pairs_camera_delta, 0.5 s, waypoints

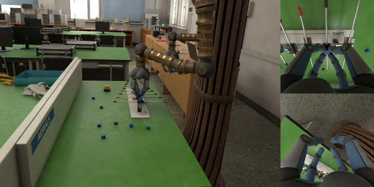R 255 -196 2091, -4 95 32, 10 32 -94, 39, tips 0 -29 179, 29 0 179, 0 29 179, -29 0 179. L -5 -1 1604, -4 95 32, 77 23 -59, 19, tips 0 18 177, 20 -1 178, 0 -20 178, -18 -1 178. Base. Camera 624, 4 -95 -31

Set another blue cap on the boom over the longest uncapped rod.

R: position x=+1 y=+0 z=-1 rotation rx=+0.1 ry=+0.0 rz=+0.1 grip=+1 thumb thumb_x=+0 thumb_y=+0 thumb_z=+0 index index_x=+0 index_y=+0 index_z=+0 middle middle_x=+0 middle_y=+0 middle_z=+0 ring ring_x=+0 ring_y=+0 ring_z=+0 | L: position x=+1 y=-16 z=-16 rotation rx=-0.2 ry=-0.7 rz=+0.2 grip=+19 thumb thumb_x=+0 thumb_y=+10 thumb_z=+2 index index_x=+10 index_y=+1 index_z=+1 middle middle_x=+0 middle_y=-10 middle_z=+1 ring ring_x=-10 ring_y=+1 ring_z=+1 | base forward=-1 left=+0 turn_left=+0.0
